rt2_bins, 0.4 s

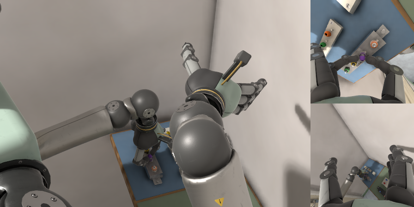R 503 -109 1345, 73 62 -29, 50 -77 -40, 126, tips 0 -75 145, 23 74 147, 0 74 147, -23 74 147. L 531 179 813, 8 3 -100, -93 -36 -9, 14, tips 0 17 129, 23 -99 132, 0 -15 131, -23 -102 129. Base. Camera 16 -624 1902, 41 62 -67, 84 -55 1

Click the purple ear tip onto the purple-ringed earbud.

0 128 128 128 128 128 128 0 128 128 128 128 128 128 128 128 128 128 128 128 128 128 128 128 128 128 245 128 127 127 128 130 130 128 131 127 128 130 129 128 128 128
